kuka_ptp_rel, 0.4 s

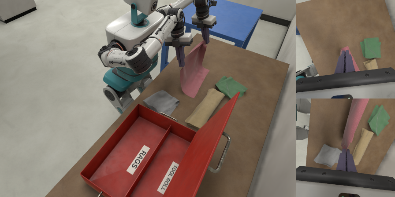R joints 119 18 -78 110 107 -100 -6, 362 -23 208, 28 0 -96, 94 18 28, 2. L joints 134 50 -97 121 109 -105 -32, 377 246 211, 26 22 -94, 96 -20 21, 2. Torso joints 287. Base. Camera 704 -803 904, -38 53 -76, 81 59 1

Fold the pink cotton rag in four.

R: PTP_REL {A1 -1.93, A2 0.41, A3 -0.57, A4 4.23, A5 3.93, A6 2.40, A7 2.74}
R: GRIP(0.1)
L: PTP_REL {A1 -1.95, A2 3.08, A3 0.11, A4 4.59, A5 4.37, A6 1.09, A7 -0.15}
L: GRIP(2.5)
